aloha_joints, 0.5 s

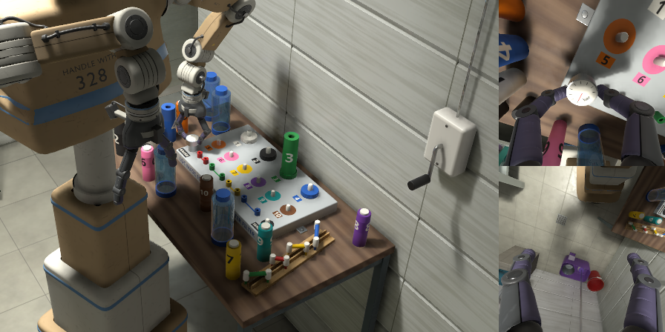R joints 124 21 -103 102 -84 31 79, 366 -178 546, 0 0 -100, 0 100 0, 126, tips 0 -74 146, 0 74 147. L joints 2 67 -120 91 28 -25 -79, -82 466 83, -1 0 -100, 98 18 0, 35, tips 0 26 144, 0 -25 144. Torso joints 739. Base. Camera 1145 -931 1410, -46 64 -61, 79 61 4
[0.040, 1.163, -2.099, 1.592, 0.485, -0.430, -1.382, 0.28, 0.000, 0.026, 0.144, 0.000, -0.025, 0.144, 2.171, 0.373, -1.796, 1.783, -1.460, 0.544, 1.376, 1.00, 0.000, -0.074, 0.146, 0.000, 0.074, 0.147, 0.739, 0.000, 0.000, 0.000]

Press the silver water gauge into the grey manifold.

[0.037, 1.167, -2.099, 1.595, 0.492, -0.431, -1.385, 0.33, 0.000, 0.031, 0.145, 0.000, -0.029, 0.145, 2.169, 0.375, -1.797, 1.783, -1.459, 0.542, 1.375, 1.00, 0.000, -0.074, 0.146, 0.000, 0.074, 0.147, 0.740, 0.000, 0.000, 0.000]
